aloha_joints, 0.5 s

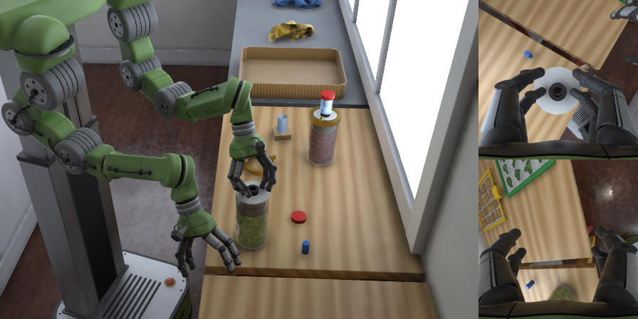R joints 8 -44 96 53 140 93 -34, 526 -317 121, 42 -27 -86, -90 -2 -43, 116, tips 18 -66 147, 18 66 147, -18 66 147, -18 -66 147. L joints -27 5 63 56 50 -121 117, 566 -94 203, 32 -32 -89, -70 -71 1, 42, tips 18 29 147, 18 -29 147, -18 -29 146, -18 29 146. Torso joints 752. Base. Camera 881 -1112 1111, -26 75 -61, 94 33 0
[-0.479, 0.081, 1.095, 0.983, 0.864, -2.115, 2.049, 0.33, 0.018, 0.029, 0.147, 0.018, -0.029, 0.147, -0.018, -0.029, 0.146, -0.018, 0.029, 0.146, 0.147, -0.768, 1.681, 0.926, 2.440, 1.621, -0.599, 0.92, 0.018, -0.066, 0.147, 0.018, 0.066, 0.147, -0.018, 0.066, 0.147, -0.018, -0.066, 0.147, 0.752, 0.000, 0.000, 0.000]

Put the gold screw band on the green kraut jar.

[-0.430, 0.058, 1.230, 0.950, 0.999, -2.307, 2.012, 0.39, 0.018, 0.035, 0.147, 0.018, -0.035, 0.147, -0.018, -0.035, 0.146, -0.018, 0.035, 0.146, 0.148, -0.770, 1.682, 0.927, 2.440, 1.622, -0.599, 0.92, 0.018, -0.066, 0.147, 0.018, 0.066, 0.147, -0.018, 0.066, 0.147, -0.018, -0.066, 0.147, 0.752, 0.000, 0.000, 0.000]
